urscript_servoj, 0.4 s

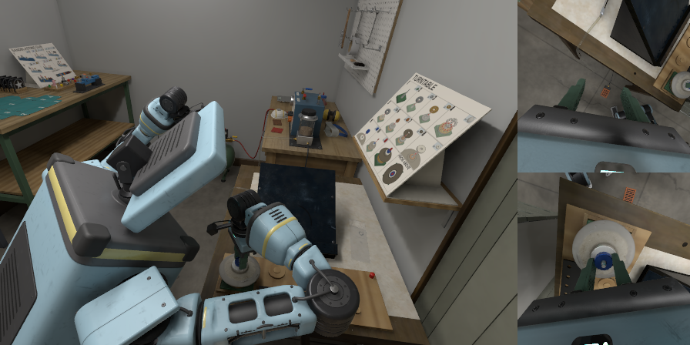R joints 133 36 -85 127 101 -94 -74, 391 -117 99, 0 1 -100, 26 97 1, 30. L joints 122 52 -38 115 93 -114 35, 484 272 280, 38 -19 -91, -42 -91 1, 65. Torso joints 263. Base. Camera 25 -569 756, 58 64 -51, 77 -63 8
servoj([2.3261, 0.6344, -1.4756, 2.2202, 1.7631, -1.6369, -1.2831]) # right
rq_move(186) # right
servoj([2.1223, 0.9066, -0.6703, 2.0057, 1.6248, -1.9975, 0.6082]) # left
rq_move(105) # left
set_torso([0.263])
set_base([0.000, 0.000, 0.0000])

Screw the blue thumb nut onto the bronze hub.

servoj([2.3263, 0.6367, -1.4760, 2.2207, 1.7639, -1.6380, -1.2803]) # right
rq_move(205) # right
servoj([2.1234, 0.9056, -0.6708, 2.0055, 1.6247, -1.9981, 0.6090]) # left
set_base([0.000, 0.000, -0.0001])
